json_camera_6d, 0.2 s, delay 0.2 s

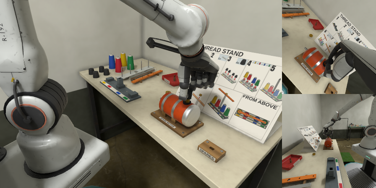R 175 10 624, 1 89 46, 60 -38 71, 9, tips 24 44 154, 25 87 157, 9 62 93, -14 58 84, -30 58 75. Base. Camera 431, -1 -89 -46
{"arm": {"position": [0.175, 0.010, 0.624], "rotation": [-0.802, -0.269, 0.533, 0.597, -0.375, 0.709], "gripper": 0.009, "thumb": [0.024, 0.044, 0.154], "index": [0.025, 0.087, 0.157], "middle": [0.009, 0.062, 0.093], "ring": [-0.014, 0.058, 0.084], "little": [-0.030, 0.058, 0.075]}, "base": [0.000, 0.000, 0.000]}

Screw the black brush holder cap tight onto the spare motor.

{"arm": {"position": [0.174, 0.011, 0.622], "rotation": [-0.559, -0.372, 0.741, 0.829, -0.273, 0.488], "gripper": 0.000, "thumb": [0.025, 0.051, 0.152], "index": [0.026, 0.078, 0.153], "middle": [0.009, 0.063, 0.090], "ring": [-0.015, 0.060, 0.080], "little": [-0.030, 0.059, 0.073]}, "base": [0.000, 0.000, 0.000]}
